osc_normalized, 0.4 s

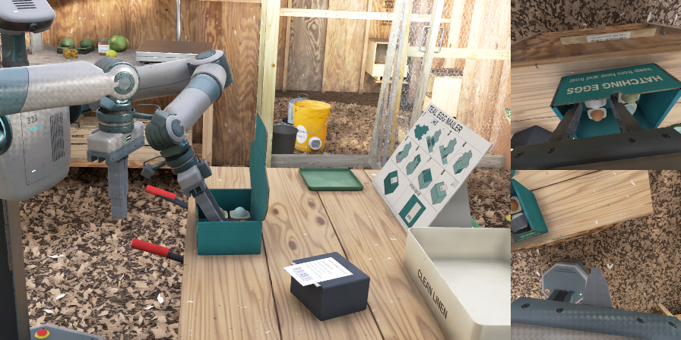R 508 -331 1029, 0 1 -100, -4 -100 -1, 0. L 620 -47 901, 46 20 -87, -39 92 0, 64. Base. Camera 1038 -1306 1510, -24 91 -33, 96 27 5

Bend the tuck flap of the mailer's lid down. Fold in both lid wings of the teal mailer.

[0.368, 0.299, 0.182, 0.082, 0.074, -0.421, 0.33, -0.001, -0.008, 0.394, 0.000, 0.001, -0.049, -0.01, 0.000, 0.000, 0.000]
